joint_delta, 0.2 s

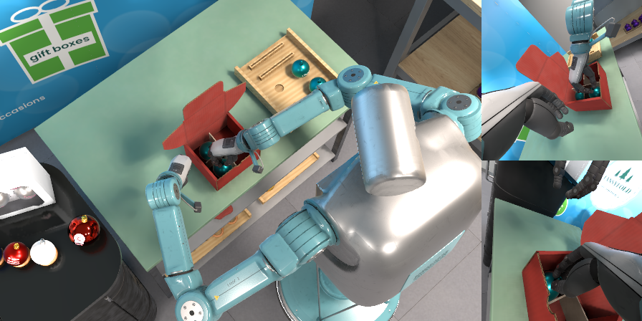R joints 68 -7 -93 73 33 -52 53, 446 195 75, -1 9 -100, 73 68 6, 5, tips 15 35 125, 23 53 124, 7 57 125. L joints 9 60 4 118 79 -70 -27, 434 335 196, 9 1 -100, -66 75 -5, 18, tips 15 -31 125, 21 -63 125, 4 -64 125. Torso joints 292. Base. Camera -113 542 1736, 30 -22 -93, -60 -80 0

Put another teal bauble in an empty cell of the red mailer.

R520513517542516465500505t500497500i500502500m500502500 L500500500501500500500501t500500500i500499501m500500500 B500500500
